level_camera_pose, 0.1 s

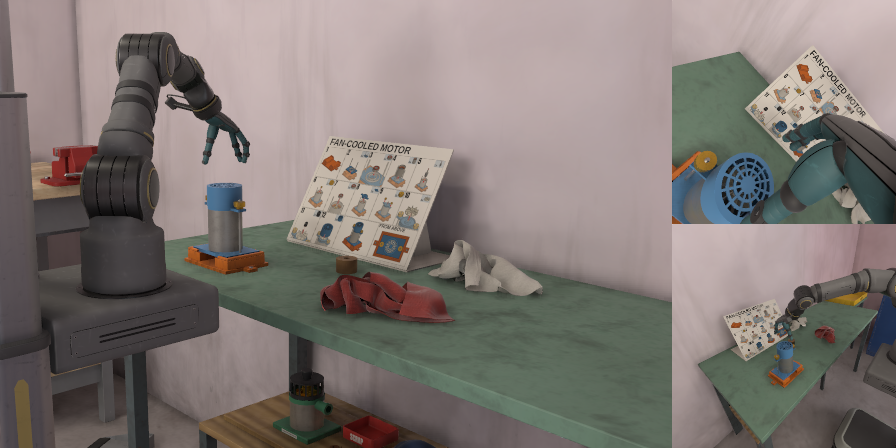R -249 221 1820, -1 100 0, 74 1 68, 81, tips 13 -13 102, 18 87 105, 3 86 106. Base. Camera 463, 0 20 98, 100 -1 0
R438555705499600500574501568081t500500500i500500500m500500500 B500500500

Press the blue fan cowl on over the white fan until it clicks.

R438545705499600499574501568081t500498499i500508496m500508498
